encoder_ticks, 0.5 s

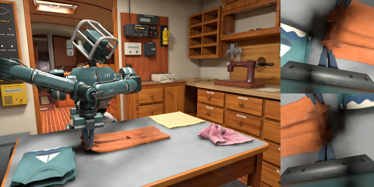R joints 115 38 -115 131 -92 71 91, 360 -120 844, 20 0 -98, 0 -100 0, 5. L joints 93 -14 -93 47 98 -90 -118, 493 -124 843, -6 -1 -100, -2 100 -1, 6. Torso joints 267. Base. Camera 1253 -236 1165, -90 41 -16, 41 91 -2
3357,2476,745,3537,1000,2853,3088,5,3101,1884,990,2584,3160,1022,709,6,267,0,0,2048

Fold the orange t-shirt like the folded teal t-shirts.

3408,2429,791,3502,1096,2897,3077,3,3147,1943,1010,2656,3195,1010,725,4,269,0,0,2048
